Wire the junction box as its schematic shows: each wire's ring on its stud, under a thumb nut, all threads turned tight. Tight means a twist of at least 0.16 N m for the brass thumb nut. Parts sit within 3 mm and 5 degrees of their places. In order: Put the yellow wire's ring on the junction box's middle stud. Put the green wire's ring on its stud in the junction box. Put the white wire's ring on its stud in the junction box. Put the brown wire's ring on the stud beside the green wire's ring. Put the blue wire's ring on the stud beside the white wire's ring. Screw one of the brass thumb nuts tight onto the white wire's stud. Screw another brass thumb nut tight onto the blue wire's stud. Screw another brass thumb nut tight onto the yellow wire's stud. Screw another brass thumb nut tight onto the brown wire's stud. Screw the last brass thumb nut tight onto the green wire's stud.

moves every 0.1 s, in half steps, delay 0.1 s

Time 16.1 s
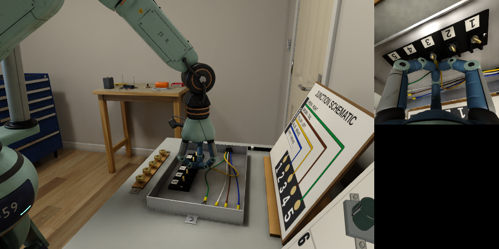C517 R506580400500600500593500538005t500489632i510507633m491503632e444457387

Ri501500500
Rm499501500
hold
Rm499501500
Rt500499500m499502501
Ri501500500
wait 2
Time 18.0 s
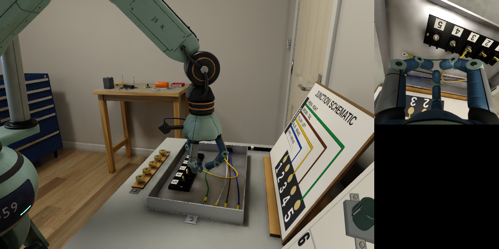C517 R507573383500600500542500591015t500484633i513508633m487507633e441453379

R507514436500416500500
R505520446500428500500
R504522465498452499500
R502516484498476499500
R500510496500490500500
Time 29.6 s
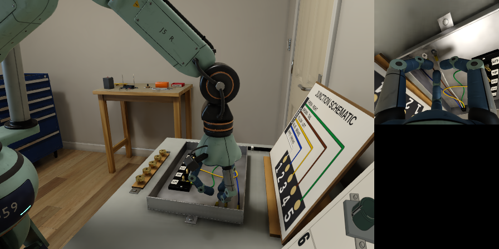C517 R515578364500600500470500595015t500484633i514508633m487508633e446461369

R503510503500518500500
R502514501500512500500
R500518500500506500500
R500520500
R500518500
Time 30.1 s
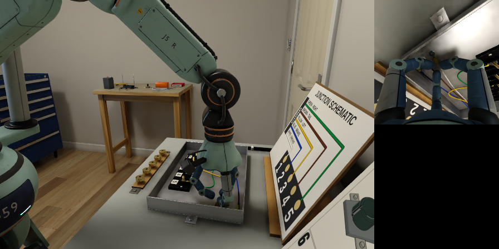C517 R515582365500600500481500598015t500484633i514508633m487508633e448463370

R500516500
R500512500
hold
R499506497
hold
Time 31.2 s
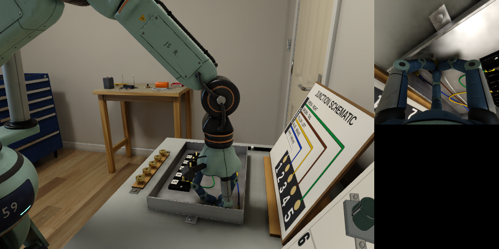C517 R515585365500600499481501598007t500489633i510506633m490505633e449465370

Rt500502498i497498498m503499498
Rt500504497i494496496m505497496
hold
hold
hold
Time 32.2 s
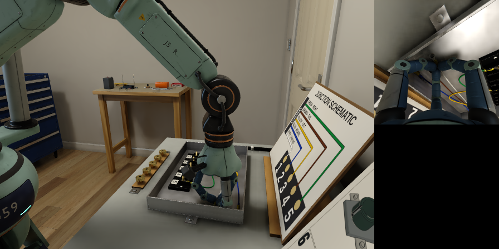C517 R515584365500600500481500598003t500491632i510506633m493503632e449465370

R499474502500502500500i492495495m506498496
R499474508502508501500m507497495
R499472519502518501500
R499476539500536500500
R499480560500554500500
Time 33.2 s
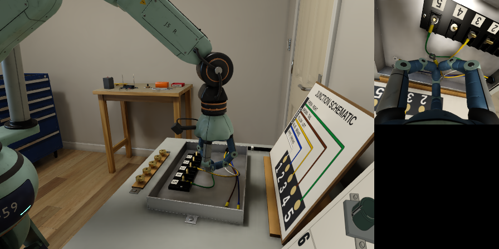C517 R515573389500600500554500584002t500491632i510506633m493502632e445459381

R500500601502580501500
R495500587502564501500
R490502572500546500500
R489504549500526500500
R487506532503512499500
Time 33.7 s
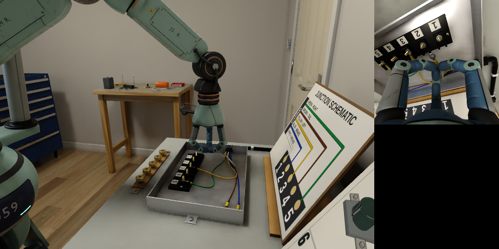C517 R514574412500600500593500536002t500491632i510507633m493502632e445461394

R490504515503504499500
R494502504
hold
R500502500
hold
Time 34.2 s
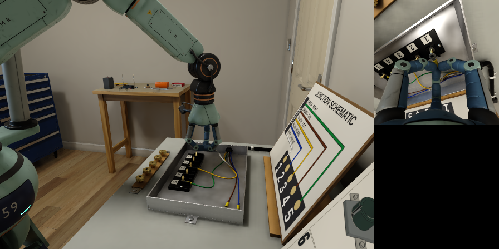C517 R512575418500600500596500528002t500491632i510507633m493502632e444461396

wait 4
R498502499
R499504497
R499506497
R498506499
R498508499
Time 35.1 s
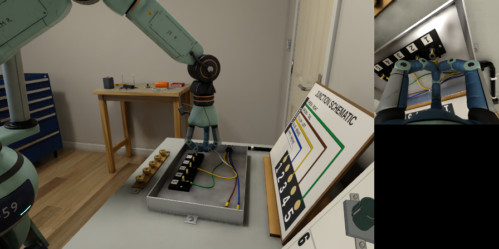C517 R511576418500600500596500528002t500491632i510507633m493502632e445461396

R500510500
R500512500
R500512500
R500510500
R500506500500498500500
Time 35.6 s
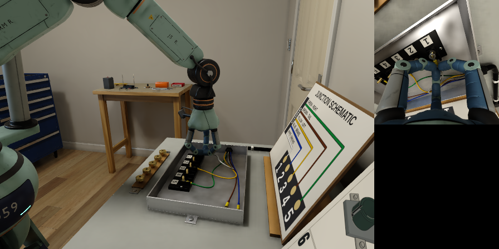C517 R511578417500600500596500528002t500491632i509507633m493502632e445462396

R500506500500496500500
R502504501500494500500
R501504503
R499502502500496500500
hold
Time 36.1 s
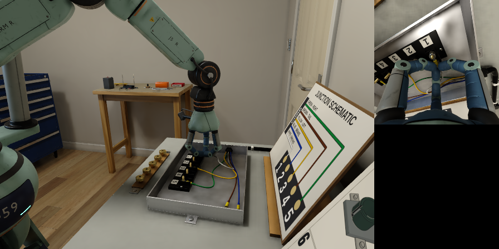C517 R511580418500600500595500531002t500491632i509507633m493502632e446463396

R500500500
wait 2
Rt500504497i493495495m505499496
Rt500500498i497497497m501501498
Rt500496500i502500499m496504500
Rt500494501i503501500m494505501
Rt500495501i503501500m494505501
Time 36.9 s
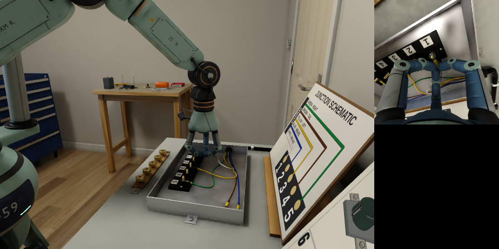C517 R511580418500600500595500532004t500490632i510507632m492503631e446463396

hold
Rm499501500
hold
hold
hold
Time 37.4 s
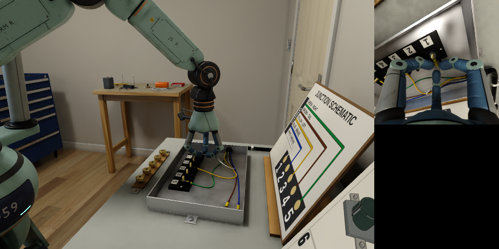C517 R511580418500600500595500532014t500485633i513508632m487507632e446463396

R507500499
R515500495t500501500i500499500m501500500
R516500493t500502499i498498499m503499499
R515500495t500504498i495497497m505498497
R510500497t500505497i494496496m506497496
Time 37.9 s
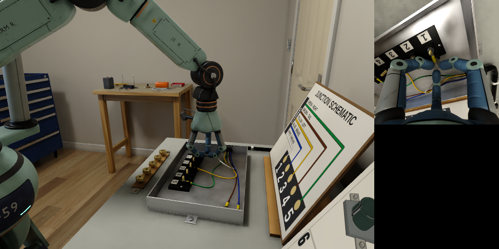C517 R514580417500600500595500532012t500486632i512507632m488507632e447465396

R507500499t500503501i497499501m502498501
R503502499t500503502i499499503m501499503
R500504500t500502502i499500503m501499503
R499506502t500504500i497498501m503498501
R500506500t500505500i496498500m504498500
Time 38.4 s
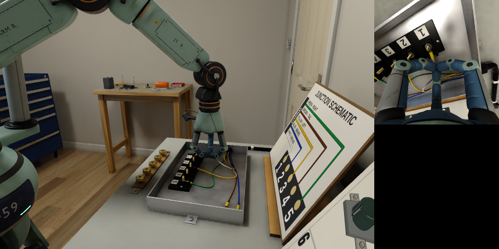C517 R515580416500600500595500532002t500491633i508504633m492504632e448466396

R500506500t500505500i495497500m505497500
R500506500t500501499i498499499m502499499
R500506500t500504497i495497496m505497496
hold
Rt500505497i494497496m506497496
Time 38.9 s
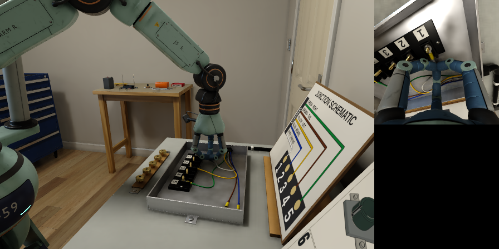C517 R515582416500600500595500532000t500493634i507504634m493504634e448467396

hold
hold
Rt500501498i498498497m503498497
Rt500495499i503501498m497501498
Rt500492500i506503499m494504499
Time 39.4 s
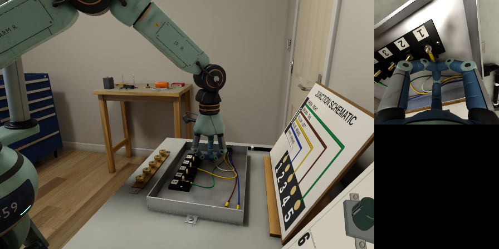C517 R515582416500600500595500532000t500493633i507504634m493504634e448467396

Rt500492500i506503499m494504499
Rt500493500
Rt500494501
Rt500495501
Rt500496502
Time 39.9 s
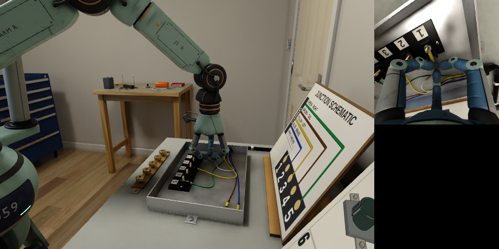C517 R515581417500600500595500532014t500485631i513507632m487508632e448467396

Rt500496502
hold
Rt500496502
Rt500497503
R498502499t500497503
R498496499t500497503
R498488499
R500476494500496500500
R502466486500486500500t500501499
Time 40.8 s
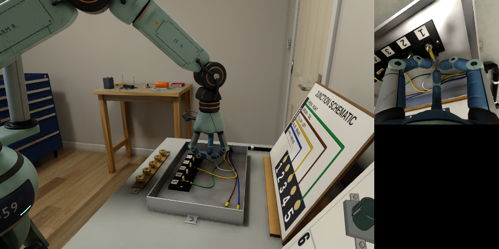C517 R515580416500600500595500532016t500482634i513507632m487508632e448466396

R503466460500468500500t500503498
R505472435498448499500
R508484406498424499500
R511494383500404500500
R510500368500392500500
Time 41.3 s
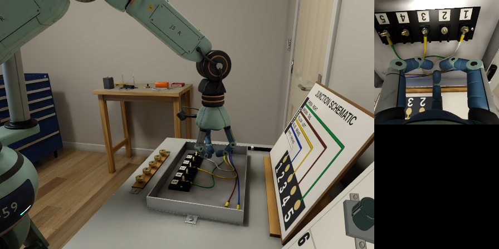C517 R516573400500600500569500573015t500484633i513507632m487508632e446461388

R512502365498388499500
R510508375498396499500
R508514395497412501500
R506520422497434501500
R506522448498454499500
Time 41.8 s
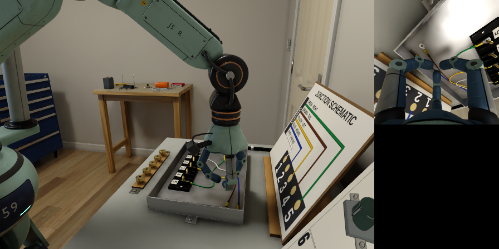C517 R519575367499600500485500599015t500484632i513507632m487508632e447462372

R502518475498476499500
R500510494
hold
hold
R500500500
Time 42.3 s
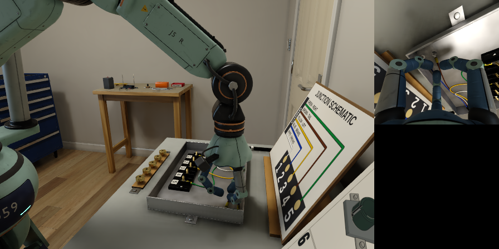C517 R520578363500600500470500595015t500484632i513507632m487508632e449465369

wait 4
R501502503500502500500
R501502503500506500500
R501502503500510500500
R503504503501514498500
R502510505501512498500
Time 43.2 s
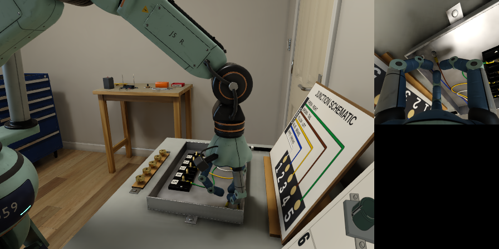C517 R520578363500600500474500597015t500484632i513507632m487508632e449465369

R500514504502508501500
R501518503
R500520500
R500520500
R501516498
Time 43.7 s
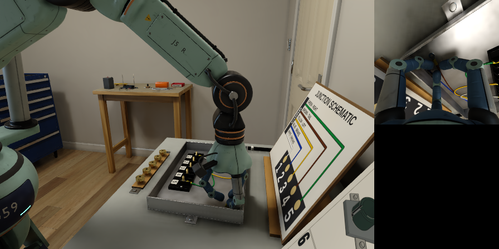C517 R520583364500600500480499598015t500484632i513507632m487508632e450468369

R501512498
R500508500
Rm499499501
hold
Rm498499501
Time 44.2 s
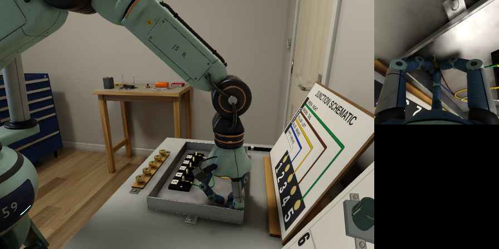C517 R520584364500600500480500598014t500485632i513507632m488508632e451469369

Rt500504501i496498501m503497501
hold
Rt500505500i496498500m503497501
Rt500505500i495497500m503497501
Rt500500499i499500499m503497500
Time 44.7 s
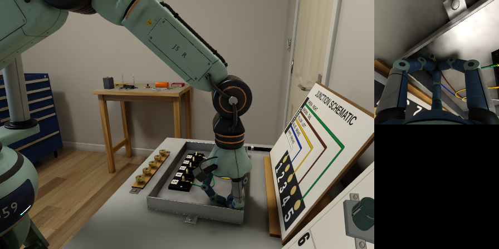C517 R520584364500600500480500598006t500489633i510506633m491506632e451469369

Rt500501499i498499499m501499500
Rt500504497i494497496m504497497
Rt500505497i494496496m504497497
hold
hold
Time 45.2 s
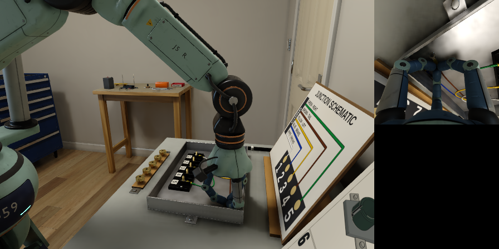C517 R520585364500600501480500598004t500490633i509505633m492505632e451469369

Rt500504498i495497497m503498498
Rt500500498i499499498m500500499
Rt500496500i503502500m496502501
Rt500495500i504503500m495503501
Rt500495501i504503501m494503502
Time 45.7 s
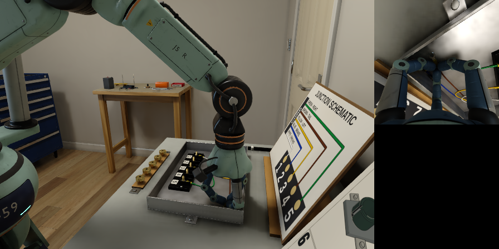C517 R520585364500600501480500598007t500488632i510506632m491506631e451469369

Rt500496500m494503502
Rt500496500i502501500m495501502
hold
Rt500497501m496500501
hold
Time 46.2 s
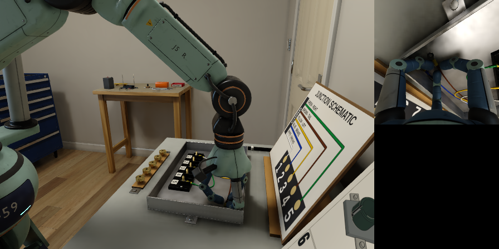C517 R520585364500600500480500598015t500485632i513508632m487508633e451469369

Rt500497502
Ri500499500
Rm497499501
R502498496
R502492496
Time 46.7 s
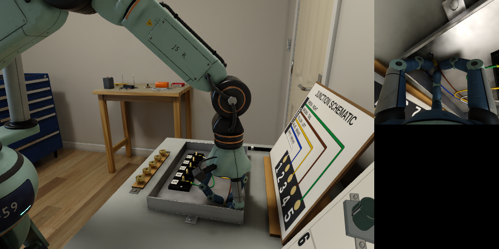C517 R520585364500600500479500598016t500484633i514508632m486509633e451469369

R502482496m498499501
R501472498
R500470500t500501499m500499500
R500478500t500502499m502500499
R500488500
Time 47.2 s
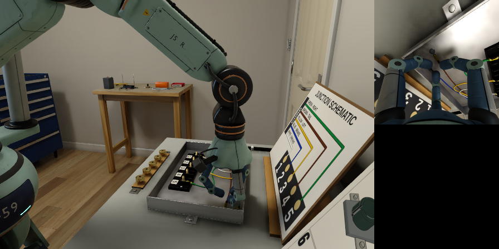C517 R520579364500600500480500598018t500483633i514507632m484508633e449466369

hold
Rt500501500m501500500
hold
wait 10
R498500499500498500500
R498500499498494499500
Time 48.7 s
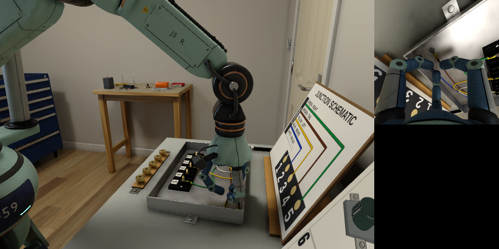C517 R520578364500600500480500598015t500485633i514507632m486508633e449465369

R499502497498490499500
R496506498500486500500
R496510498500488500500
R498514499500492500500
R498518499
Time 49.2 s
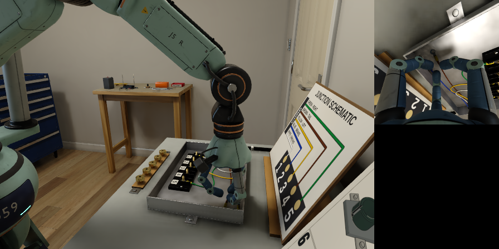C517 R520579363500600500471500596015t500485633i514507632m486508633e449465369

R500520500
R500520500
R500516500
R500512500
hold
